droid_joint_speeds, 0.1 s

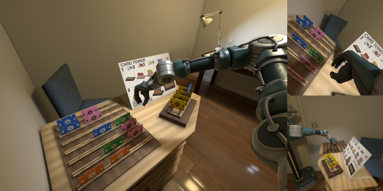R joints 31 104 -45 116 64 -45 54, 444 -462 143, 2 0 -100, 93 -36 2, 16, tips 15 31 124, 23 62 125, 6 63 125, -10 40 66, -21 39 60. Torso joints 664. Base. Camera 253 30 544, 29 -78 -56, -93 -36 2

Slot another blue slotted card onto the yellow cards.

[0.08, -1.08, 0.47, -0.06, -0.62, -1.14, 0.24, 0.83, 0.000, 0.000, 0.000, 0.000, 0.000, 0.000, 0.000, 0.000, 0.000, 0.000, 0.000, 0.000, 0.000, 0.000, 0.000, 0.000, 0.000, 0.000, 0.00]
